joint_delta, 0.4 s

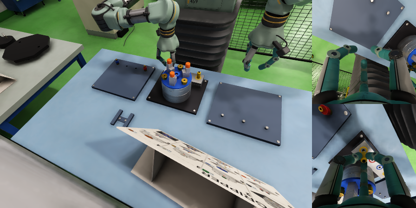R joints 79 27 -82 128 -139 123 129, 360 -76 79, 0 0 -100, -33 94 0, 11, tips 0 -14 146, 11 6 146, -13 7 146. L joints 95 57 -80 126 -123 124 -5, 387 261 177, 0 0 -100, 85 -53 0, 39, tips 0 28 147, 24 -14 147, -24 -14 147. Torso joints 378. Base. Camera 937 171 590, -52 -32 -79, -41 91 -10

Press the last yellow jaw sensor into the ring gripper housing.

R500503500501500499499489t500505498i496498497m506496497 L500500500500500500500501i500500500m500500500 B500500500
